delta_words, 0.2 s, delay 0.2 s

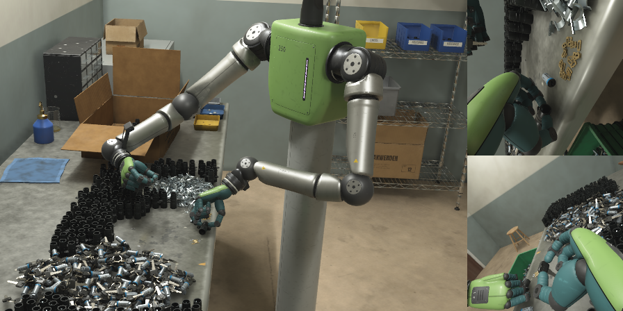R -199 736 1657, 90 34 -28, -25 -15 -96, 8, tips 17 30 107, 18 62 108, 6 45 64, -10 42 57, -22 42 52. L -50 856 1604, -12 77 -62, 98 0 -19, 5, tips 18 -32 106, 18 -60 108, 6 -44 65, -10 -41 57, -22 -41 52. Camera 865, 2 36 93, 100 -4 0

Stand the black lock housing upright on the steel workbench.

R close 8t500503498i501496498m500500500r500500500l501499500 L left 10 up 28 near 1 tipaway 10 ccw 1 close 5t500497498i501506497m500499498r499499499l500499498
